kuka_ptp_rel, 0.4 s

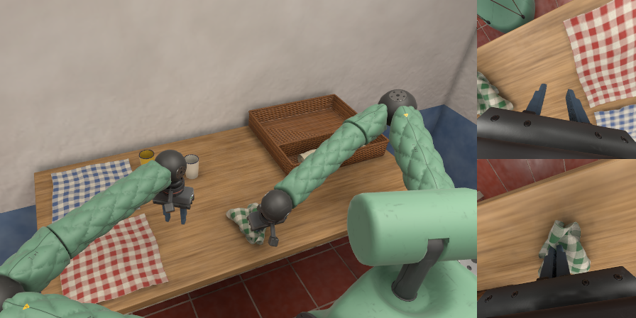R joints 104 33 -113 136 -116 81 -65, 575 -45 34, 42 -6 -91, 14 99 0, 3. L joints 97 53 -92 120 95 -91 27, 659 210 124, 0 0 -100, 64 76 0, 39. Torso joints 536. Base. Camera -130 466 1019, 67 -40 -63, -48 -87 4

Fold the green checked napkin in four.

R: GRIP(23.7)
